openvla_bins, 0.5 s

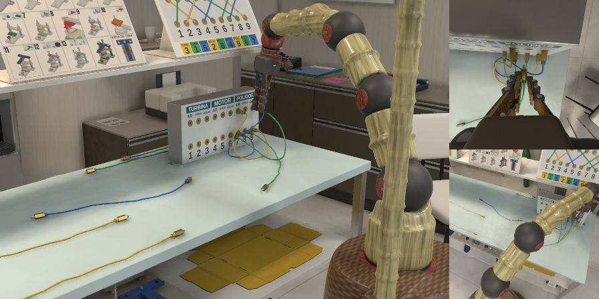R 124 -154 2070, -15 90 40, 61 -23 76, 13. Base. Camera 1467, 0 -95 -30

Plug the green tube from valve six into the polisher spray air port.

116 134 148 128 141 133 0 128 128 128
